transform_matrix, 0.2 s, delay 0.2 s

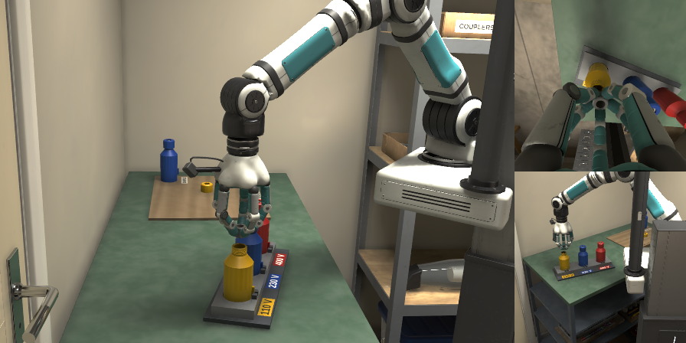R 307 541 176, 0 -1 -100, -16 -99 1, 20, tips 0 -17 146, 17 -6 146, 11 15 146, -11 15 146, -17 -6 146. Base. Camera -265 1391 581, 51 -81 -27, -84 -55 4
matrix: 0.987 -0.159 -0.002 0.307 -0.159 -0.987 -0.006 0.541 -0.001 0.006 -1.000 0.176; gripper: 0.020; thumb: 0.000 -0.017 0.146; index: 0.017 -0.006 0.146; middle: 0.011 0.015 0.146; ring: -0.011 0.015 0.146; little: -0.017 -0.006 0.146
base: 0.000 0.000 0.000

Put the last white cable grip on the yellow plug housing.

matrix: 0.987 -0.158 -0.004 0.304 -0.158 -0.987 0.000 0.545 -0.003 0.001 -1.000 0.167; gripper: 0.005; thumb: 0.000 -0.003 0.137; index: -0.004 0.002 0.133; middle: -0.002 -0.003 0.132; ring: 0.002 -0.003 0.133; little: 0.003 0.002 0.133
